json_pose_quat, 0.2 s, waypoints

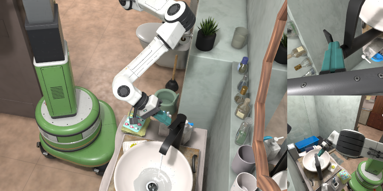R 368 -596 1018, 72 -34 -60, -54 25 -80, 0. Camera 100 -1287 1961, 16 66 -74, 98 -19 4
{"arm": {"position": [0.368, -0.596, 1.018], "rotation": [0.239, -0.480, 0.755, -0.378], "gripper": 0.000}}

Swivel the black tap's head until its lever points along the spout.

{"arm": {"position": [0.372, -0.601, 1.018], "rotation": [0.239, -0.479, 0.755, -0.378]}}
